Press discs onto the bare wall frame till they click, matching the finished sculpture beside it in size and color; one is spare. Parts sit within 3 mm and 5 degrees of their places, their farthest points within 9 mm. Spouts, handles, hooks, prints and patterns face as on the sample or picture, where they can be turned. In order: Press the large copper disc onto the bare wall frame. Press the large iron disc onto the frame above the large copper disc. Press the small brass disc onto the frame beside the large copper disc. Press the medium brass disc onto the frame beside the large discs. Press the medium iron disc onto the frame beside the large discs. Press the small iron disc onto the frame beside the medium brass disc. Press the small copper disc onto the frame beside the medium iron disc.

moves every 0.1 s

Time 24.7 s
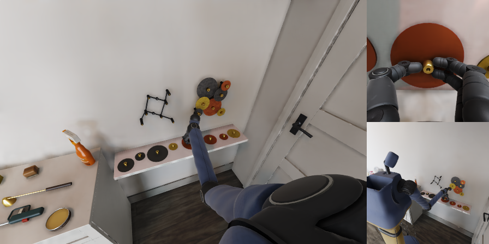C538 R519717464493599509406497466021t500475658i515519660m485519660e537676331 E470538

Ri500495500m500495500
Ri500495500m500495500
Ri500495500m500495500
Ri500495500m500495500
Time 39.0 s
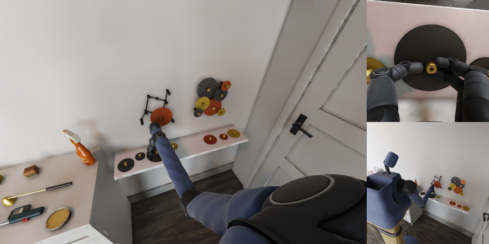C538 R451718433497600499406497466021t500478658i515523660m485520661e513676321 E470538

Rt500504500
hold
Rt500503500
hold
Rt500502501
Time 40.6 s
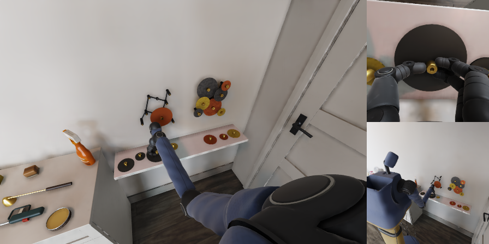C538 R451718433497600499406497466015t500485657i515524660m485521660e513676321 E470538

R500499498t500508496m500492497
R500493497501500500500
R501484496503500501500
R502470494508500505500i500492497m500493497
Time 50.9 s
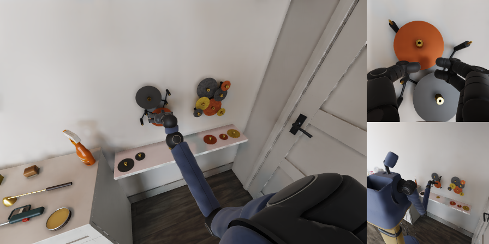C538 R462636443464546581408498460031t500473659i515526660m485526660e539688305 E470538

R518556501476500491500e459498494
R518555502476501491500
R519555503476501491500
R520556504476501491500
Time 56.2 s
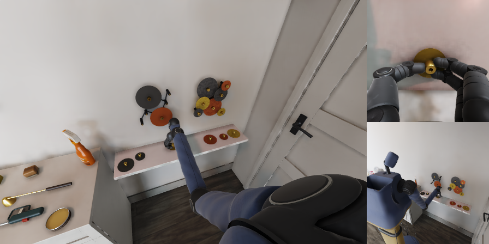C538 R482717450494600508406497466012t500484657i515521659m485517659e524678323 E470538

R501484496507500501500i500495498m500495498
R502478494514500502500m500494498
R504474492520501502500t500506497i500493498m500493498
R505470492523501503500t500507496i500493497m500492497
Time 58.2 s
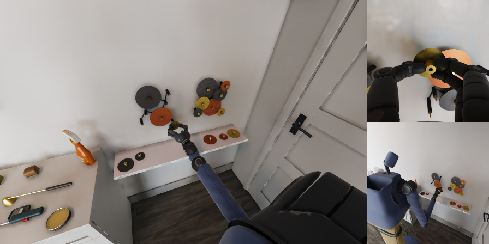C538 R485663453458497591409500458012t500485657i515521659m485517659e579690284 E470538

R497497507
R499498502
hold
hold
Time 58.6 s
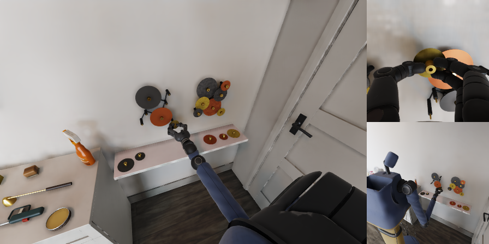C538 R485663455458497591409500458012t500485657i515521659m485517659e578690286 E470538

hold
hold
R499498500502501500500
R498498502504502501500
R497498503504502501500
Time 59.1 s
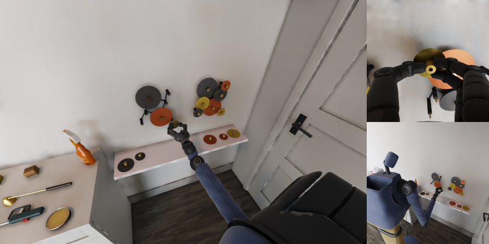C538 R485663456459494591409500459012t500485657i515521659m485517659e576690286 E470538

R497499503
R497498504
R498498504
R498498504
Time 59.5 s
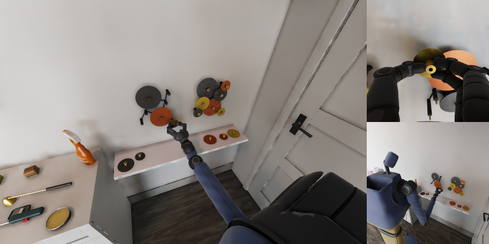C538 R484663458460493591409501460012t500485657i515521659m485517659e574690287 E470538

R498499503
R498498503
R498498504
R497498504
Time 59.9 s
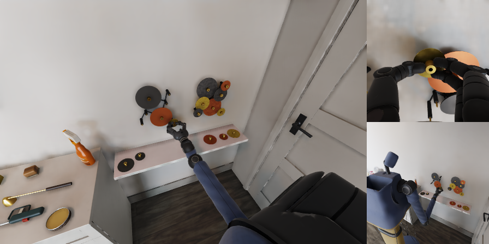C538 R483663461460493591408501460012t500485657i515520659m485517659e574690289 E470538

R497498504
R497498504
R498498503t500507497i500491495m500492496
R498498502
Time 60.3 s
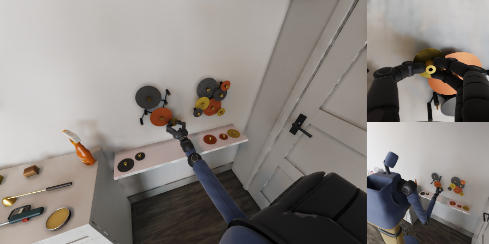C538 R482663462460493591409501460012t500484657i515520659m485517659e573690291 E470538

R497498503
R497498504
R497498506
R497498507
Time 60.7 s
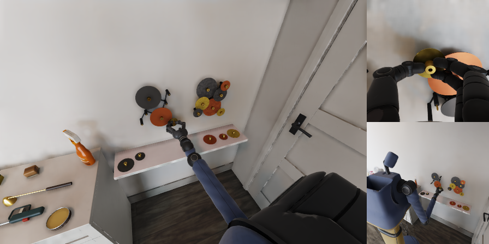C537 R482663464460493591409501460012t500484657i515520658m485517659e572690293 E470538

R496498508t500509496i500493498m500492497e492500506
R495498509e492500507
R499499499e502499501
hold
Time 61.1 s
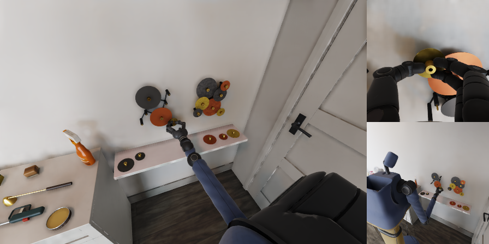C537 R482663463460493591408501460012t500484657i515520659m485517659e571690292 E470538

hold
hold
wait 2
R499498498
R500498495
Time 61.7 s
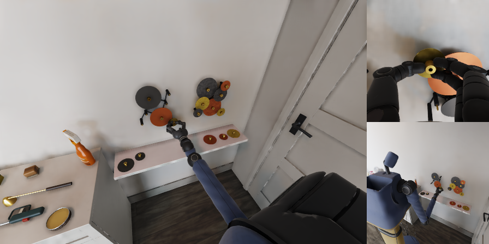C538 R482663463460493591409500460012t500484657i515520659m485517660e572690292 E470538

hold
hold
Rt500507496i500495497m500494497
Rt500502499i500498499m500498499
Rt500499500i500501500m500501500
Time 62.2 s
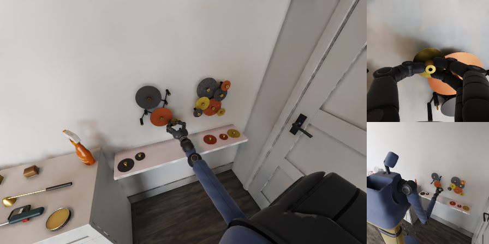C538 R483663462460493591408501460012t500484658i515520660m485517660e572690291 E470538

Rt500498500i500502500m500502500
R500499496t500497500i500504500m500504500
Rt500496500i500505500m500505500
Rt500490500i500506500m500507500
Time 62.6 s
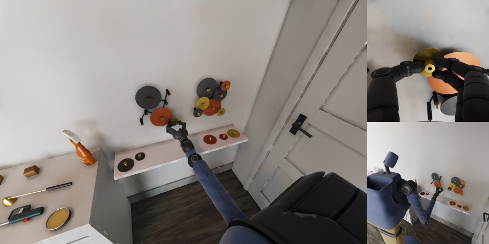C538 R483663462460493591409501460020t500480658i515524660m485521660e573690290 E470538

Rt500492500i500503500
Ri500501500m500504500
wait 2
Rt500500501
hold
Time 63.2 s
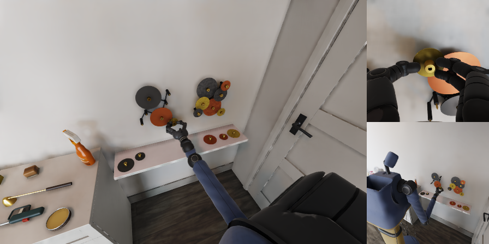C538 R483663462460493591409501460031t500473658i515526660m485526660e573690290 E470538

R500498497
R500498496
R502498493500501500500
R506499488499502500500
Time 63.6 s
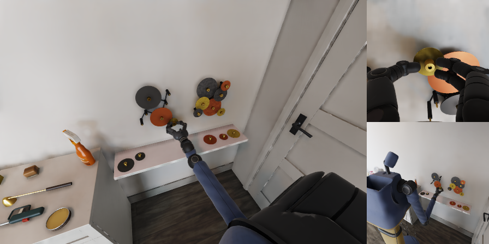C538 R483663460460493592408500460031t500473659i515526660m485526660e573690289 E470538

R519501482495506499500
R534504480489510496500
R546507487485513494500
R554510498483515492500e497502494
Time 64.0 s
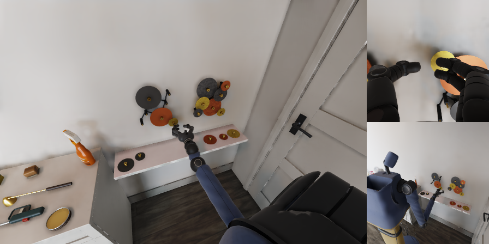C538 R499666455475511596403501474031t500473659i515526660m485526660e575691281 E470538

R558512508482516491500e494501506
R558512513482515490500e496498517
R558512515482513489500e501495526
R558513515481511489500e507493531
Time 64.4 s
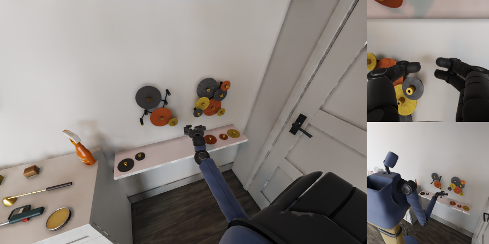C538 R525673460497537593401512492031t500473659i515526660m485526660e575691285 E470538

R559512516482509489500e513490535
R559512516482507490500e516488537
R559511517481505491500e513488536
R558511517480503491500e503490534
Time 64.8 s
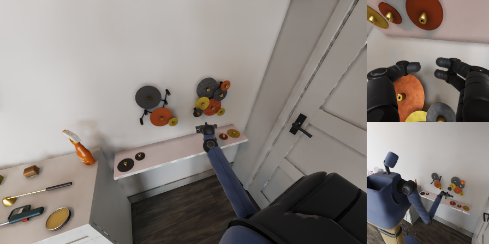C538 R550680467511559580403524495031t500473659i515526660m485526660e580687298 E470538

R557511517480500493500
R557512517480499495500
R557512517480498497500
R558512517479497498500
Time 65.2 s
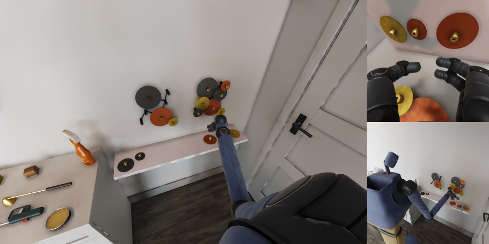C538 R575686475514579560405528485031t500473659i515526660m485526660e572684312 E470538

R558512516478496500500
R558512517478496502500
R557512518477496504500
R556513518477496505500
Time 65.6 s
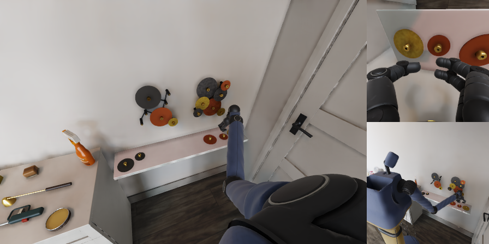C538 R601693482508594532406517471031t500473659i515526660m485526660e566672336 E470538

R550514517479497506500
R544515516481498506500
R533516514484499505500
R521518511487500503500
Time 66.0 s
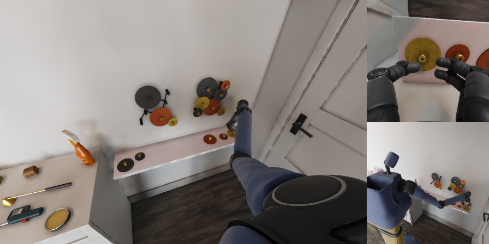C538 R617702488498600505406500466031t500473659i515526660m485526660e576651359 E470538

R510515507492500502500
R504510503496500501500
R500504500
hold
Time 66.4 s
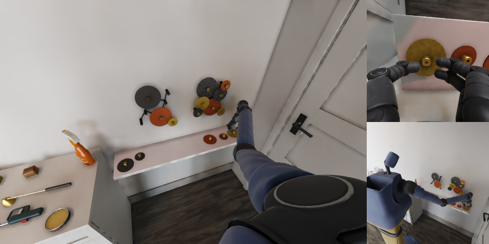C538 R619707490497600499406496466031t500473659i515526660m485526660e581642366 E470538

hold
hold
hold
R500502500
R501506500
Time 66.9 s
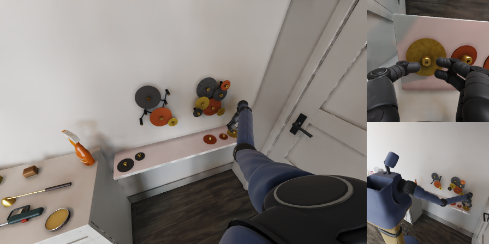C538 R619707491497600499406497466031t500473659i515526660m485526660e581642366 E470538

R502511500
R501515499500500499500
R500515499
R500511498
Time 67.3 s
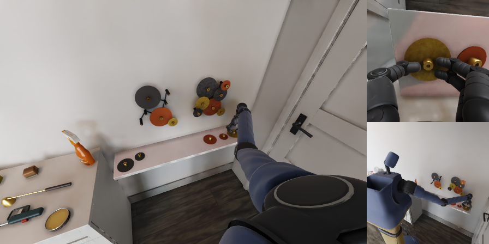C538 R620714491497600499406497466031t500473659i515526660m485526660e582640367 E470538

R500506498
R499503498
R499500498
hold
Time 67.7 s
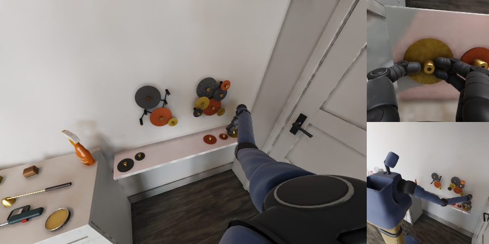C538 R620716491498600499406498466030t500473658i515526660m485526660e583640367 E470538

Rt500499500
hold
Rt500503500i500496500m500496500
Rt500504501i500495500m500495500
Rm500495500
Rt500503501i500495500m500495500
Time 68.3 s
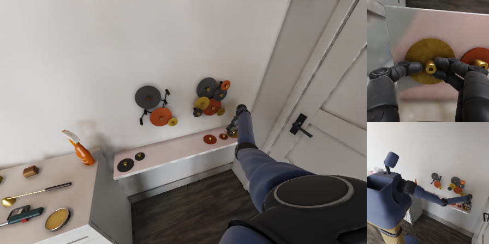C538 R620717491498600499406498466023t500477658i515523660m485522660e583640367 E470538

Ri500501500m500495500
Rt500503500m500495500
Rt500503500i500501500m500500499
Rt500504500m500501499
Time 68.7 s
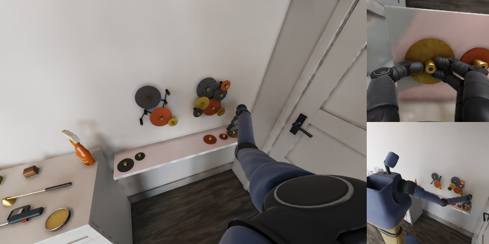C538 R620717491498600499406498466020t500479658i515524660m485519661e583640367 E470538

hold
Rt500503501
Rt500503500
hold
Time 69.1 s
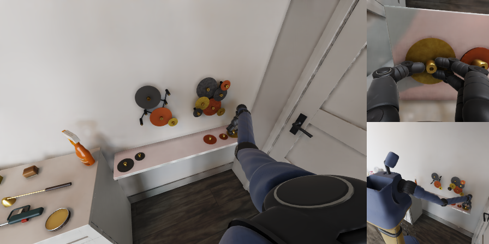C538 R620717491498600499406498466017t500482658i515524661m485520660e583640367 E470538

R499499498t500503500
hold
hold
Rt500500499i500496498m500497499
Rt500504497i500493497m500494498
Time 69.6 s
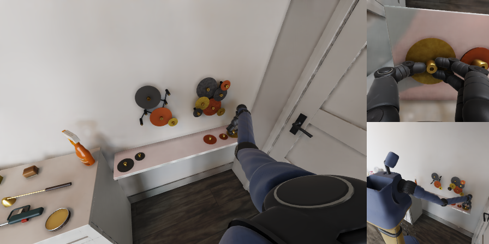C538 R620717491498600499406498466015t500484658i515524661m485520660e583640367 E470538

Rt500507495i500490496m500491496
R499497498m500493497
R498491497501500500500t500508496
R496484495502500500500
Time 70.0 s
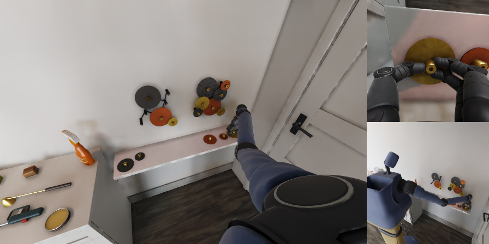C538 R620716491498600499406498466012t500485657i515522660m485517659e582641366 E470538

R488474491505500500500i500491496m500495498
R478467487509500499500
R465466482512501499500
R456466479513501499500
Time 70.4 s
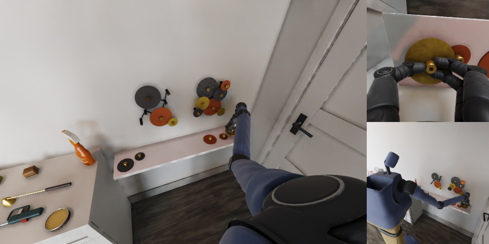C538 R611704486499599512406503467012t500485657i515522660m485517659e572656355 E470538

R448469478514501499500
R446472478514501500500
R444475477514501500500
R443475477515501500500
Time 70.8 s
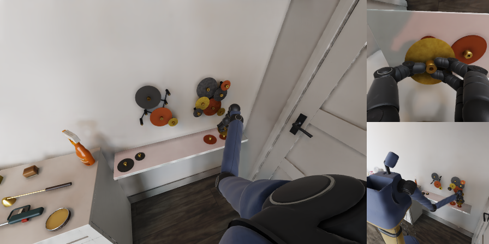C538 R590692478500595532405511470012t500485657i515522660m485517659e555672338 E470538

R442476477515501501500
R443476477514502502500
R442475478514502503500
R442476478514501503500
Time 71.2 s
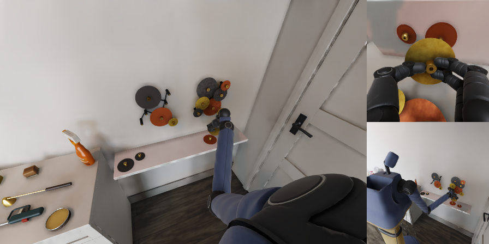C538 R565682469500586552404515475012t500485657i515522660m485517659e544682319 E470538

R443476478514501503500
R443476477514501504500
R444475478515500505500e506512463
R444476478514499505500e514510467
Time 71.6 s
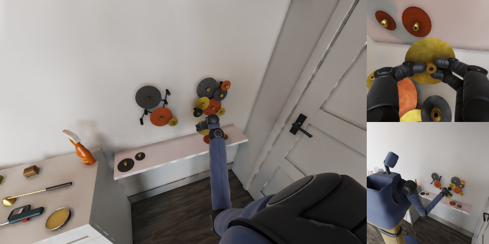C538 R541672460496573568403515479012t500485657i515522660m485517659e548689303 E470538

R443476478514499505500e524507473
R443475479514499506500e531504480
R443475479514498506500e532501487
R443475479514497507500e527499493
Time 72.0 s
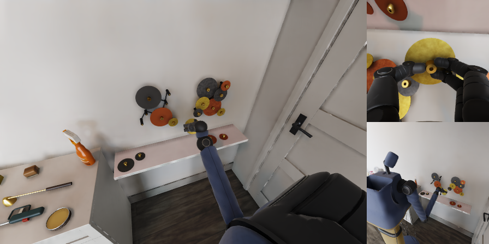C538 R517662452490558581403511480012t500485657i515522660m485516659e566690295 E470538

R442476478514497507500e514499495
R441475478514496507500e498502494
R440476477513496507500e485504491
R441476477513495507500e480506488
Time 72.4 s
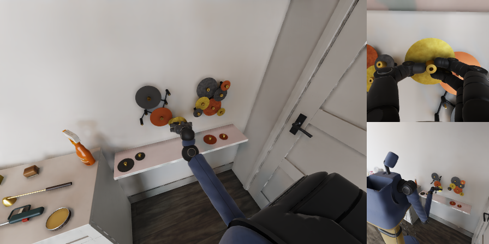C538 R492652443481541589403505477012t500485657i515522660m485516659e567690294 E470538

R443476478513495506500e479506486
R443477478513494506500e480505487
R443476481514493506500e482503491
R442477483514493507500e483502496
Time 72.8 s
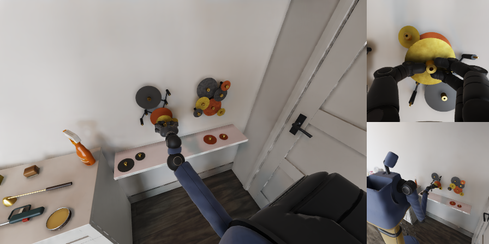C538 R468642435471521593405501470012t500485657i515522660m485516659e557692289 E470538

R444478490513493506500e485500504
R447480498512493505500
R458485508510495504500
R470491516507496503500
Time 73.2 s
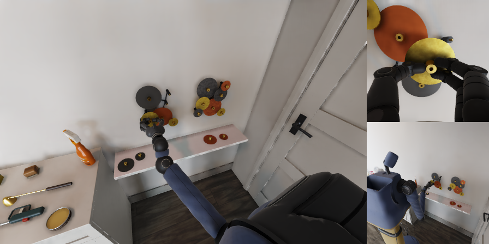C538 R447634434462503592407500462012t500485657i515522660m485516659e549692292 E470538

R482494517
R491497512
R496498506
hold
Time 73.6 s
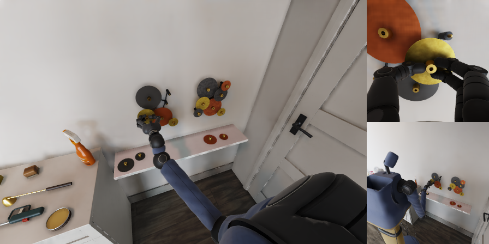C538 R441633440460500592408499460012t500485657i515522660m485516659e547690297 E470538

hold
hold
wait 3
R500499498
hold
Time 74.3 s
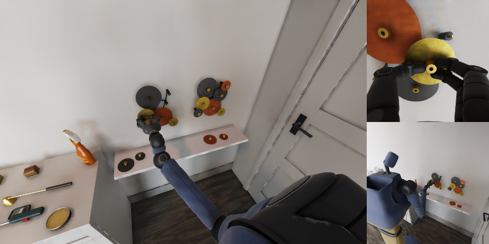C538 R441633440460500592408500460012t500485657i515522660m485516659e547690298 E470538

hold
R500498498
R501498499
R502498501499502499500
R501497503
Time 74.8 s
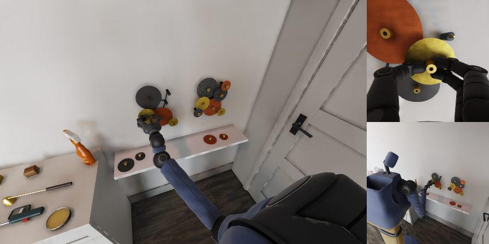C538 R442633441461501592408500461012t500485657i515522660m485516659e546690298 E470538

R499497504
R498498504
R498498504
R498498503
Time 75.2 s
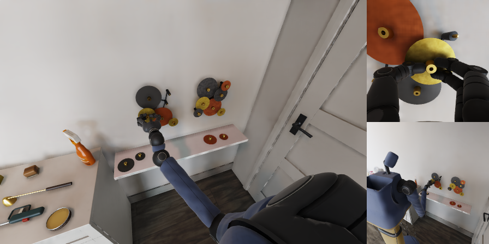C538 R441633443462501592408500462012t500485657i515522660m485516659e545690299 E470538

R498498503
R497498503
R497498504
R498498504t500508496i500490496
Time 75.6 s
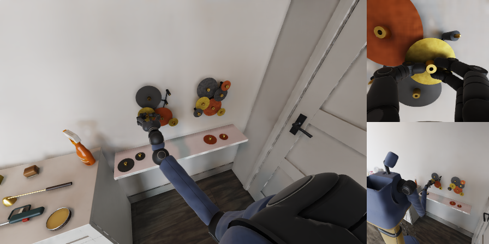C538 R440633445462501592408500462012t500485657i515522660m485516659e544689301 E470538

R498498504
R498498503
R498498502
R498498502
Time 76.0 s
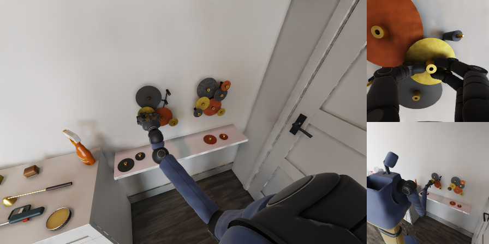C538 R440633447462501592408500462012t500485657i515522660m485517659e544689303 E470538

R498498504
R497498505
R497498506
R497498507
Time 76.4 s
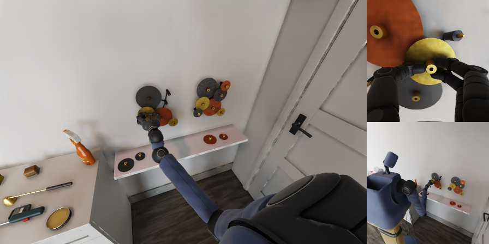C537 R439633448462501592408500462012t500485656i515522659m485516658e543689304 E470538

R496498508m500494498
R496498510
R499499499
R500499499
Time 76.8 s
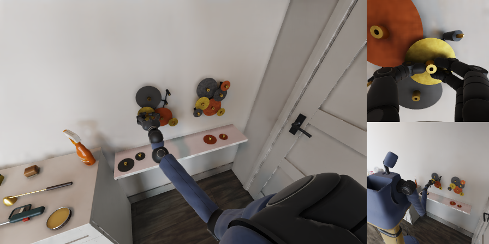C537 R439633448462501592408500462012t500485657i515522660m485516659e543689304 E470538

hold
hold
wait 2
R500498498
R501498496
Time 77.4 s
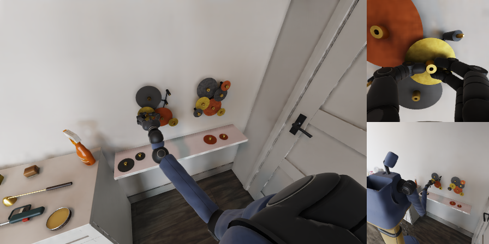C538 R440633447462501592408500462012t500485657i515522660m485516659e544689303 E470538

R501498495
hold
hold
R500497497t500509495m500493496
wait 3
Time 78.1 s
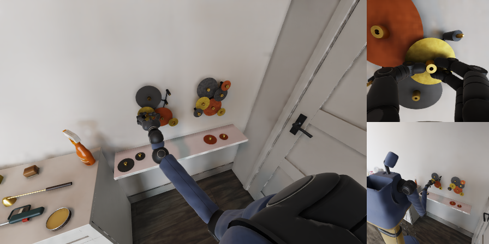C538 R440633447462501592408500462011t500485657i515522660m485516659e544689303 E470538

R500498498
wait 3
Rt500506497i500492497m500495498
R500498497t500502499i500498499m500499499
R501498496t500499500i500501500m500501500
R501499496t500498500i500502500m500502500
Rt500496500i500503500m500503500
